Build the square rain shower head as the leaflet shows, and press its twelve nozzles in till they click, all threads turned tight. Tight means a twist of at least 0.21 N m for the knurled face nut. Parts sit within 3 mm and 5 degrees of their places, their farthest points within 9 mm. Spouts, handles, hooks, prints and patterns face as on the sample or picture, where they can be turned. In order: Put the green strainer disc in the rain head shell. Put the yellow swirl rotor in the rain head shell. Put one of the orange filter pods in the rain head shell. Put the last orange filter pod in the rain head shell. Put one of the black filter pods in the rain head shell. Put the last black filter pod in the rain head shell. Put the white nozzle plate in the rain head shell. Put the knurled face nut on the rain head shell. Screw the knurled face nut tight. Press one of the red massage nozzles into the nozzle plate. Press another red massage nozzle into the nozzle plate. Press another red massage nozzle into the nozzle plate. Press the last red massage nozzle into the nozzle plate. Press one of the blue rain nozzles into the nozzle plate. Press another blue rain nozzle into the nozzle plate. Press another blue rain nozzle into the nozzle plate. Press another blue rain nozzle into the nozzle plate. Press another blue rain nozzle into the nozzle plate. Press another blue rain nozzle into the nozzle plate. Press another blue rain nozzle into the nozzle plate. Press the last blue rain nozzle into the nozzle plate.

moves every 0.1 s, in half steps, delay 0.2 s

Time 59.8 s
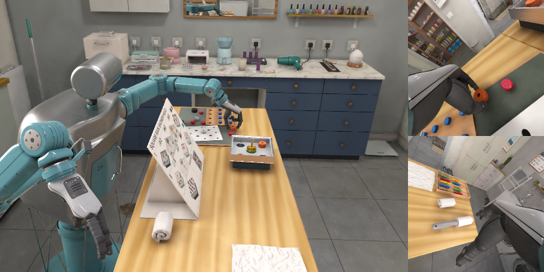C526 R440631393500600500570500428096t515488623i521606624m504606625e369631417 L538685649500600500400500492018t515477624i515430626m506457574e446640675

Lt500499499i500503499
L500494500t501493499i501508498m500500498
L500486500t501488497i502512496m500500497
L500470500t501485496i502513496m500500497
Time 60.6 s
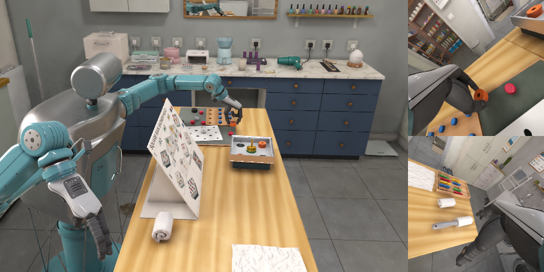C526 R440631393500600500570500428096t515488623i521606624m504606625e369631417 L538677648500600500400500492014t515475624i515434625m507457570e446639674

L501448409500482500500
L501462396500478500500t501486497m500500497e558474460
L499472390501478502500
L499478390501478502500m500500497
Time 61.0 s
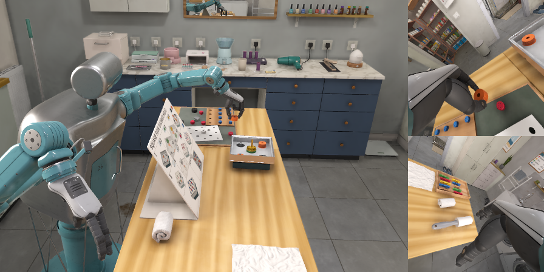C526 R440631393500600500570500428096t515488623i521606624m504606625e369631417 L538665633500600500402500482014t515475624i515434625m507456567e454637670

L500482387500476500500
L500484387500476500500
L500484387500478500500m500499499e560474415
L500484387500478500500e553468408
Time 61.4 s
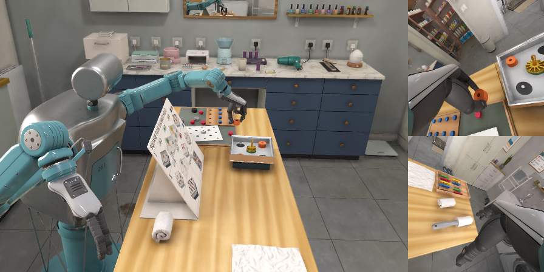C526 R440631393500600500570500428096t515488623i521606624m504606625e370632416 L538660609500600500406500465014t515475624i515434625m507456564e467631658

L501484389500476500500
L500490387500476500500
L499496390500478500500e530468391
L498510404500482500500e516464403
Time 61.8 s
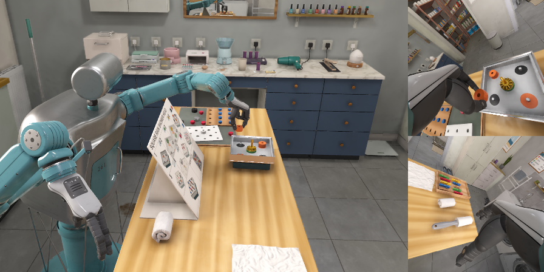C526 R440631393500600500570500428096t515488623i521606624m504606625e370632417 L538657585500600500414500449015t515475624i515434625m507456563e479625638

L499522425499486498500e509478426
L501536458499492498500e506502462
L502544487
L502534499
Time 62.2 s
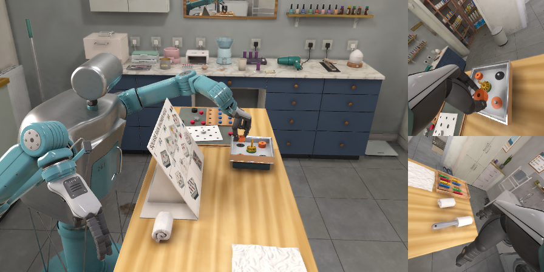C526 R440631393500600500570500428096t515488623i521606624m504606625e370631417 L538660567500600500421500439015t515475624i515434625m507456563e484620617

L498518501
hold
L501502502
hold
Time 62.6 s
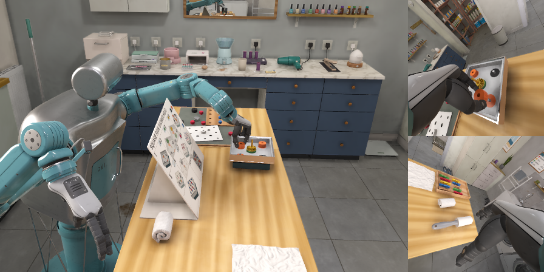C526 R440631393500600500570500428096t515488623i521606624m504606625e370632416 L538666566500600500421500439015t515475624i515434625m507456563e485623616

hold
hold
L500508500500498500500
L500516500
L499522498
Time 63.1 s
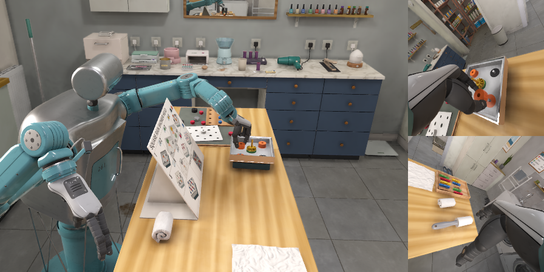C526 R440631393500600500570500428096t515488623i521606624m504606625e370632416 L538666566500600500421500438015t515475624i515434625m507456563e485623616

L500522500
L500520500
L500518500
L500516500
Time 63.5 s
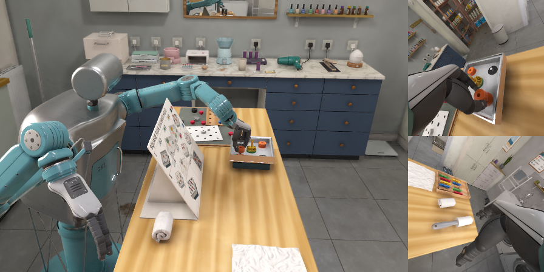C526 R440631393500600500570500428096t515488623i521606624m504606625e370632416 L538671566500600500422500438015t515475624i515434625m507456563e485625616

L500516500
L500514500
L500512500
hold
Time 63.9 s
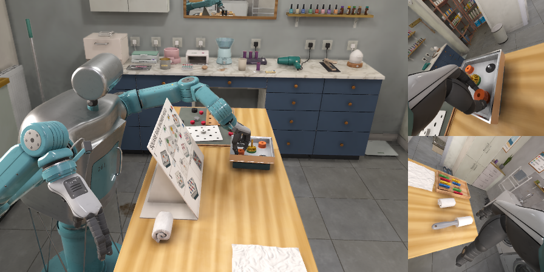C526 R440631393500600500570500428096t515488623i521606624m504606625e370632416 L538674566500600500422500438015t515475624i515434625m507456563e486627617

L500502500
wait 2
Lt500493499i501507499
Lt500499500i500501500
Lt500501500i500499500
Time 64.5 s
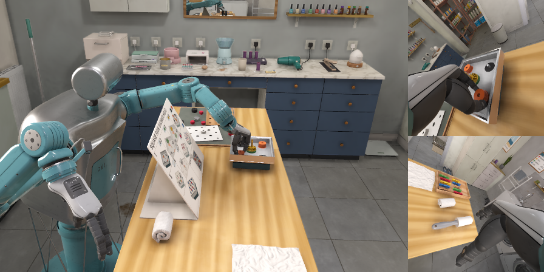C526 R440631393500600500570500428096t515488623i521606624m504606625e370632416 L538675566500600500422500438015t515475624i515434625m507456563e486628617

L500498500t500502500i500499500
L500492500t500502500i500498500
L500482500t500499500i500501500
L500466500t500504500i500495500m500500501
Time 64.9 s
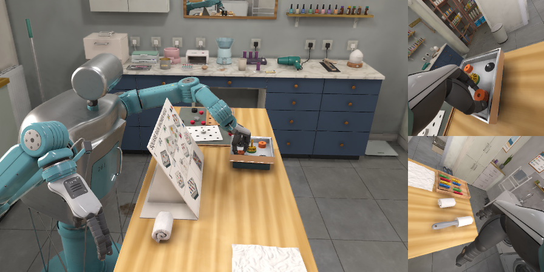C526 R440631393500600500570500428096t515488623i521606624m504606625e370632416 L538675566500600500422500438018t515477624i515432626m507456563e486627617

L500450500i500495500m500501505e494470497
L497432506500502500500i500495500m500500506e490462503
L488426516500508500500i500497500m500500506e488464519
L469446547498518501500m500500506e480476566
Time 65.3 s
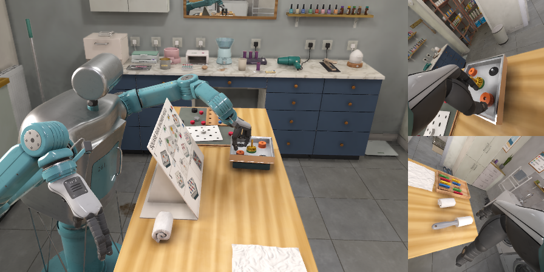C526 R440631393500600500570500428096t515488623i521606624m504606625e370632416 L538667566500600500421500438023t515480624i515427626m507456566e485624616

L449474577500530500500m500501505
L441494594501536502500
L439502595501536502500
L438508593501536502500
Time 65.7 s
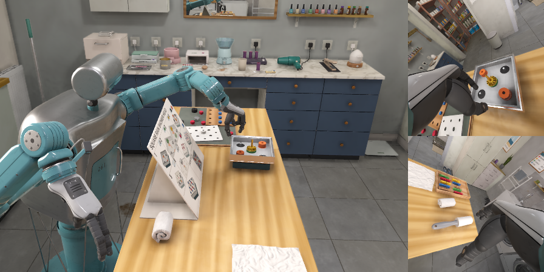C526 R440631393500600500570500428096t515488623i521606624m504606625e370632416 L530657578501600500413501451025t515481624i515425626m507457573e481619629

L438510593501534502500
L439512595498528501500
L439512595498524501500
L438512593501520502500
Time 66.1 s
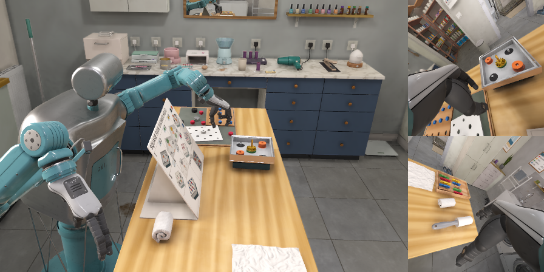C526 R440631393500600500570500428096t515488623i521606624m504606625e370632416 L517659598501600500403501475025t515481624i515425626m507457574e468625656

L438510593501516502500
L441510594501510502500
L441510594501506502500
L439512595e391554535
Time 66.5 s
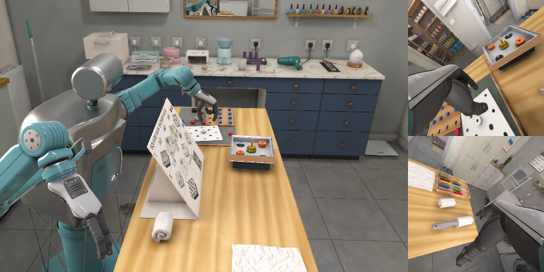C526 R440631393500600500570500428096t515488623i521606624m504606625e370632416 L504661618501600500401501489025t515481624i515425626m507457574e447635674

L438512593e390560521
Re496498500 L438512593498494501500e395560509
L441512594500490500500e401556499
L440518592501486502500e406554492
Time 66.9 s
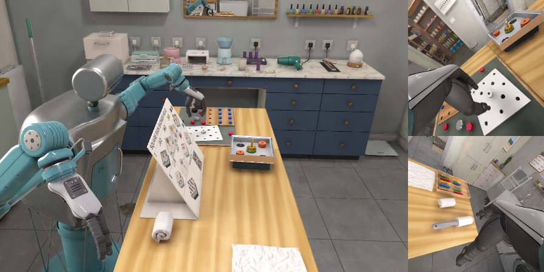C526 R440631393500600500570500428096t515488623i521606624m504606625e370632416 L491664638500600500400500490025t515481624i515425626m507457574e423646682

R502504499500500500500 L443526590501484502500
L450534579501486502500
L458542563501488502500
L473544541500492500500e443530477
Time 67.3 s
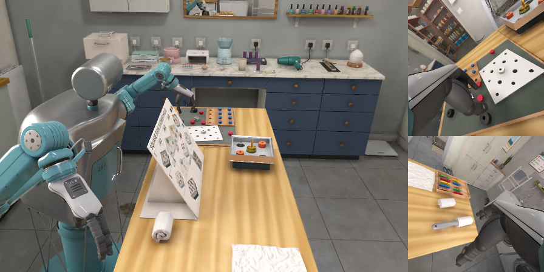C526 R440631393500600500570500428096t515488623i521606624m504606625e370632417 L478668657500600499402500480025t515481624i515425626m507457574e402658680

R500500500 L484542525500494500500e461526481
L493530511e481516488
L499516503
L500506500
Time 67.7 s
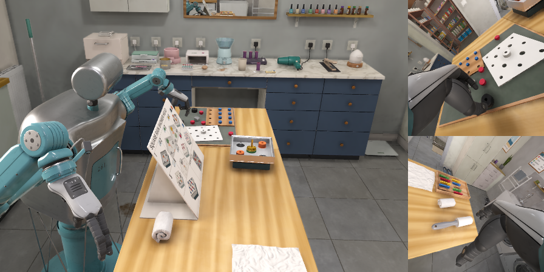C526 R440631393500600500570500428096t515488623i521606624m504606625e370632417 L473677665500600499403500475025t515481624i515425626m507457574e389665675

L500502500
hold
hold
L499508498
L499518498
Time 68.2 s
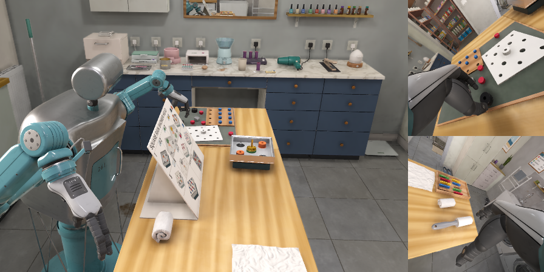C526 R440631393500600500570500428096t515488623i521606624m504606625e370632417 L473678665500600500403500475025t515481624i515425626m507457574e388666674

L499524498
L500526500
L500522500
L500516500t500497500i500504500
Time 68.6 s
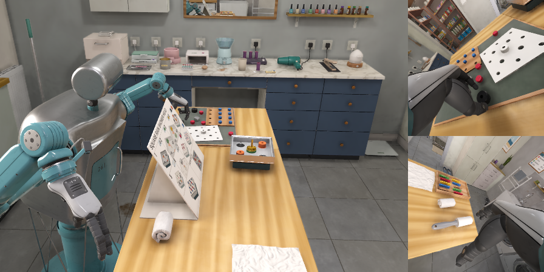C526 R440631393500600500570500428096t515488623i521606624m504606625e370632417 L473682665500600500403500475025t515481624i515425626m507457574e386667673

Lt500495500i500506500
Lt500495500i500506500
Lt500495500i500506500
Lt500496500i500506500
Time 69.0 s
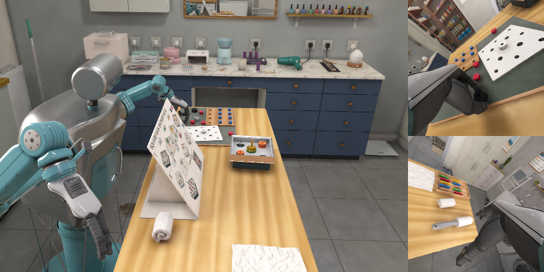C526 R440631393500600500570500428096t515488623i521606624m504606625e370632417 L473685665500600500403500475019t515478624i515429626m507457574e385667672

Lt500499500i500504500
Lt501495499i501506498
L500496500t501489498i502511497m500500497
L500488500t501485496i502514496
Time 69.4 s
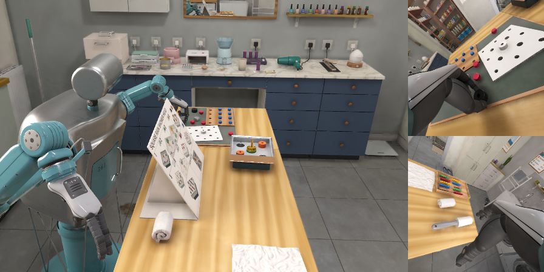C526 R440631393500600500570500428096t515488623i521606624m504606625e370632417 L473685665500600500403500475016t515476625i515433626m507457574e385667672

L500472500m500500497e511496507
L502456499500502500500t501484496i502515496m500500497e523492512
L510442490500504500500t501485496m500500497e541482520
L520436475500508500500m500500497
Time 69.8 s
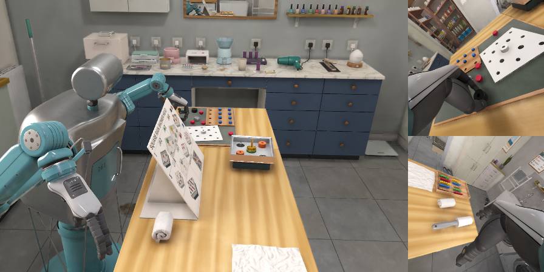C526 R440631393500600500570500428096t515488623i521606624m504606625e370632417 L473681665500600500403500475014t515474624i515434625m507457571e386667673

L540440452500516500500m500500497
L556452436501522502500
L566466426501524502500m500500497e592452524
L568478422500526500500e595460513
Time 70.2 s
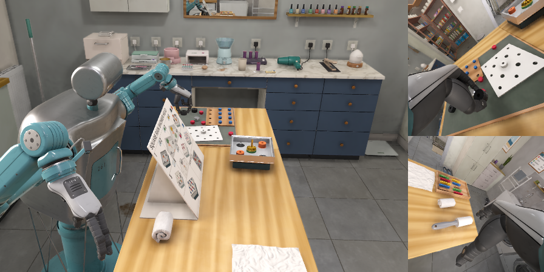C526 R440631393500600500570500428096t515488623i521606624m504606625e370632417 L479668658500600500401500483014t515474624i515434626m507457567e397661678

L569486419499526498500
L571488418499526498500m500499498
L569488419499526498500
L569490419500526500500
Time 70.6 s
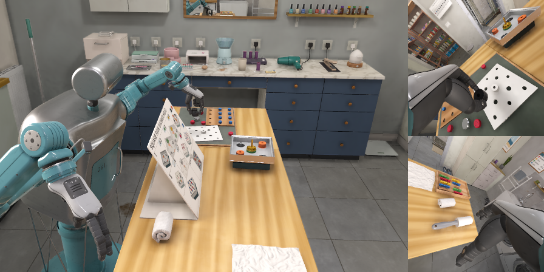C526 R440631393500600500570500428096t515488623i521606624m504606625e370632417 L493663641499600500400499502014t515474624i515434626m507457564e417651682

L569492419500526500500
L569492419499526498500
L570490421499526498500
L570490421499526498500
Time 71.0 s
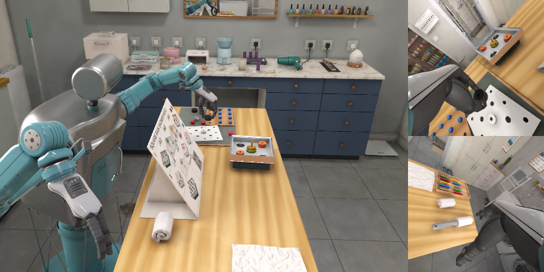C526 R440631393500600500570500428096t515488623i521606624m504606625e370632417 L508661624499600501402499521014t515474624i515434626m507456563e436640679

L569490419499526498500e576464455
L569490419499526498500e573464450
L569488419499526498500e570464442
L572490420499526498500
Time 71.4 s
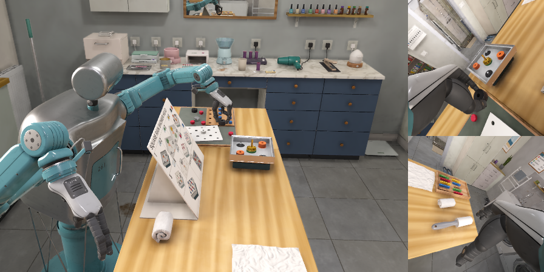C526 R440631393500600500570500428096t515488623i521606624m504606625e370632417 L523659606499600500408499540014t515474624i515434626m507456563e453632670

L572490420499526498500
L569490419499526498500
L569490419499526498500
L570492421499526498500
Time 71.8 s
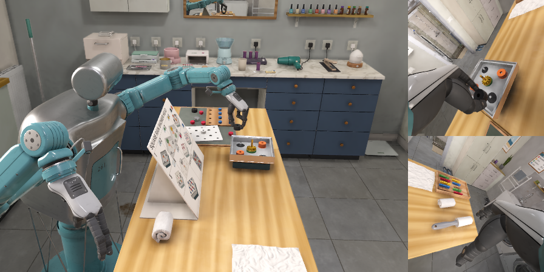C526 R440631393500600500570500428096t515488623i521606624m504606625e370632417 L538657589499600500418499557014t515474624i515434626m507456563e468626656

L570496421501526497500
L568502422501524497500
L559516434499520498500
L546532451499516498500
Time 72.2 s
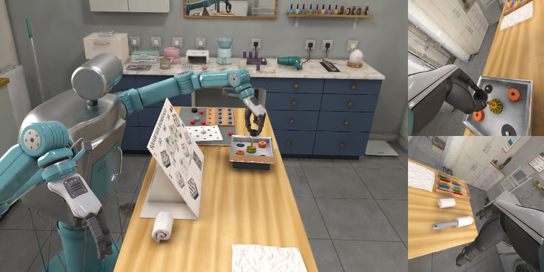C526 R440631393500600500570500428096t515488623i521606624m504606625e370632417 L553656572499600500430499572014t515474624i515434626m507456563e481625635

L525542474
L509542492
L501530502e503508510
L501518502500500500500
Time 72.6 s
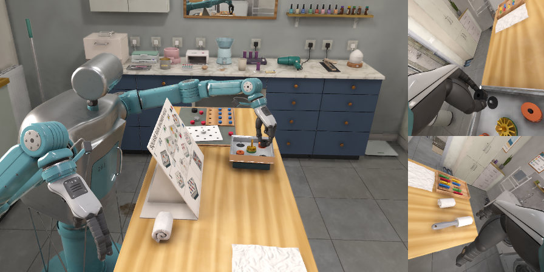C526 R440631393500600500570500428096t515488623i521606624m504606625e370632417 L561663563500600500438500578014t515474624i515434626m507456563e486628616

hold
L500502500
hold
hold
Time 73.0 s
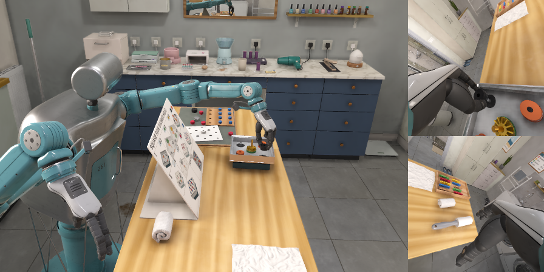C526 R440631393500600500570500428096t515488623i521606624m504606625e370632417 L561666563500600500438500578014t515474624i515434626m507456563e486630617

hold
L498508501
L498516501
L498522501
L500522500500502500500
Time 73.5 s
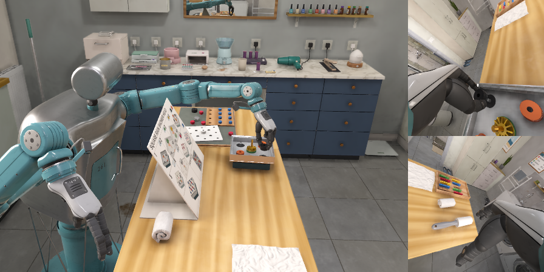C526 R440631393500600500570500428096t515488623i521606624m504606625e370632417 L561667563500600500438500578014t515474624i515434626m507456563e486630618

L500520500
L500518500
L500516500
L500516500
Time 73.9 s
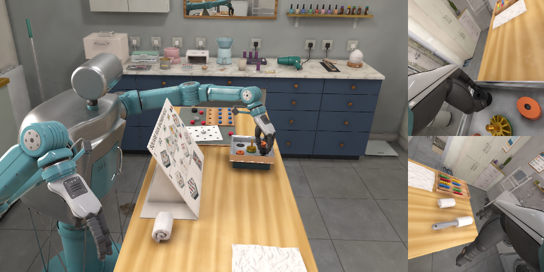C526 R440631393500600500570500428096t515488623i521606624m504606625e370632417 L561671563500600500438500579014t515474624i515434626m507456563e486632619

L500516500
L500512500
L500506500
hold
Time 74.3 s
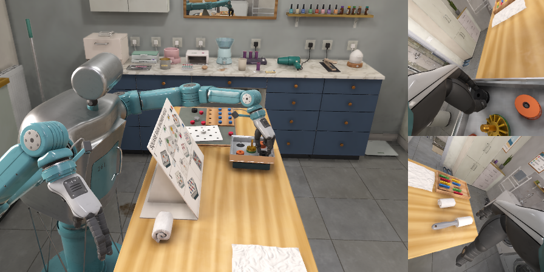C526 R440631393500600500570500428096t515488623i521606624m504606625e370632417 L561675563500600500438500579014t515474624i515434626m507456563e487634619

hold
Lt501489498i502512497m500499500
Lt500496499i500504499m500499500
L500498500t500501500i500499500m500501500
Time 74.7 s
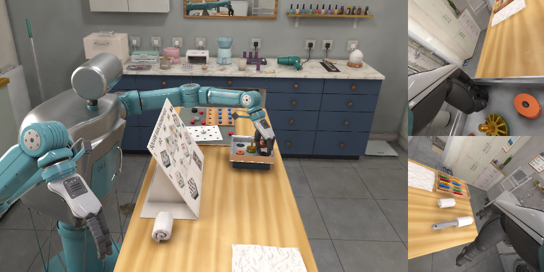C526 R440631393500600500570500428096t515488623i521606624m504606625e370632417 L561675563500600500438500579014t515474624i515434626m507456563e487635619

L500496500t500501500m500501500
L500492500t500502500i500498500
L500484500t500499500i500501500
L500468500t500503500i500497500
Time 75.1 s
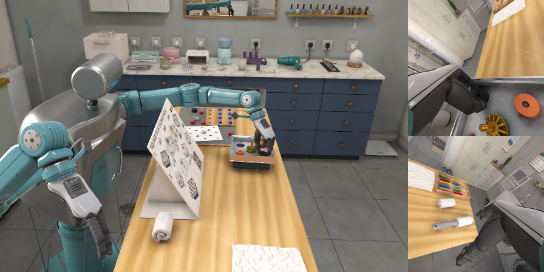C526 R440631393500600500570500428096t515488623i521606624m504606625e370632417 L561675563500600500438500579017t515476624i515432626m507456563e487635619

L500450500t500505500i500494500m500500504
L498434504500498500500t500506500m500500506
L492426514500494500500t500503500m499500506
L478442547500482500500m499500506e483464558
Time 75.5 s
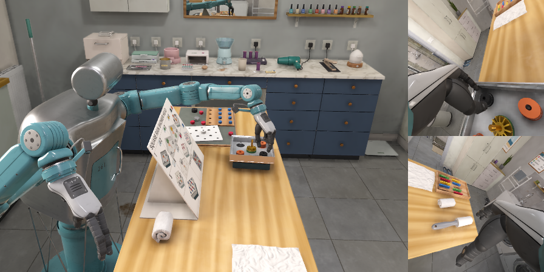C526 R440631393500600500570500428096t515488623i521606624m504606625e370632417 L561667563500600500438500579022t515480624i515428626m507456565e486632618

L464468578500472500500m499500505e468474606
L453490596500466500500m500500504
L451500597500464500500
L451504597501464502500
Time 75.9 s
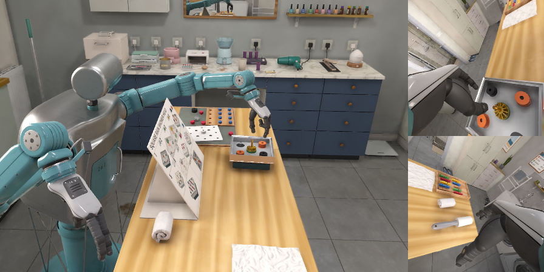C526 R440631393500600500570500428096t515488623i521606624m504606625e370632417 L555657575500600500427500569025t515482624i515425626m506456572e483625629

L451508597499464503500m500500501
L451510597499464503500
L451508597501464502500
L451506597501464502500
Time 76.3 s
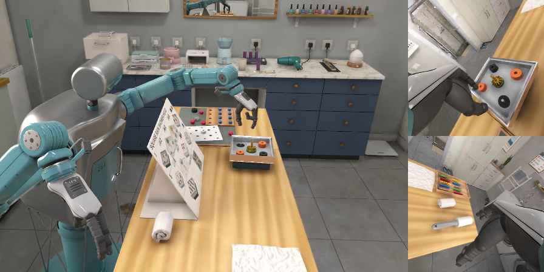C526 R440631393500600500570500428096t515488623i521606624m504606625e370632417 L545658596500600500411500547025t515482624i515425626m506457574e472626651

L451508597500464500500
L453508596500464500500
L453508596501464502500
L453508596501464502500
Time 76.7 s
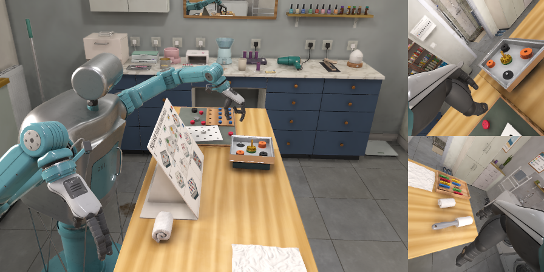C526 R440631393500600500570500428096t515488623i521606624m504606625e370632417 L534659616501600500402501521025t515482624i515425626m506457574e458630666

L452508598501464502500
L452508598501464502500
L453506596501464502500
L453508596500466500500
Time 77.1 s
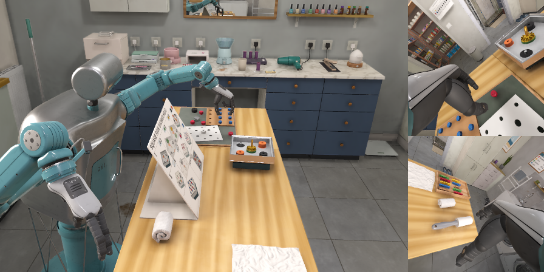C526 R440631393500600500570500428096t515488623i521606624m504606625e370632417 L524661637500600500400500494025t515482624i515425626m506457574e445636675

L453508596500466500500
Re499500498 L452508598501464502500e448534514
L453508596501464502500
L453508596501464502500
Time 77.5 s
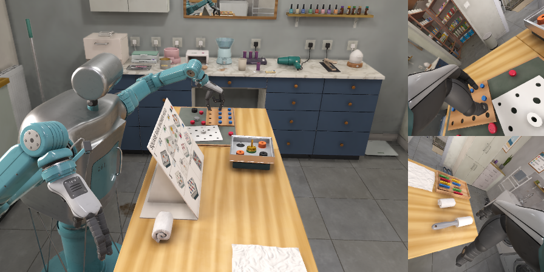C526 R440631393500600500570500428096t515488623i521606624m504606625e370632417 L514663658500600500405500469025t515482624i515425626m506457574e431642680

L451508597501464502500
L451508597500464500500
L454512597500464500500e463522500
L453516596503464501500e465522499
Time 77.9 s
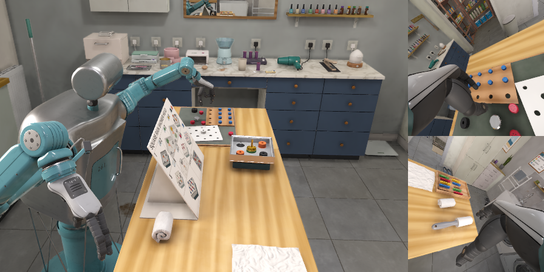C526 R440631393500600500570500428096t515488623i521606624m504606625e370632417 L504664678500600500417500445025t515482624i515425626m506457574e421648682

L454524593501466502500e465516499
L460532580500470500500e467514498
L470540565502476499500e473516497
L481542543503484501500
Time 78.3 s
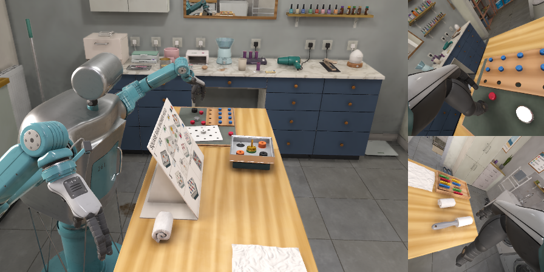C526 R440631393500600500570500428096t515488623i521606624m504606625e370632417 L494668698500600499433499426025t515482624i515425626m506457574e413652682

L489540525500490500500
L493530511
L498516504
hold
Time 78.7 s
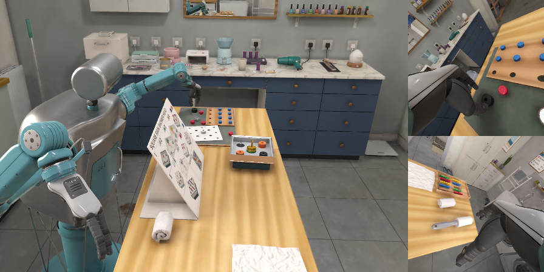C526 R440631393500600500570500428096t515488623i521606624m504606625e370632417 L490677707500600499442500419025t515482624i515425626m506457574e408655681

hold
hold
L501510497
L501520497
L499526498
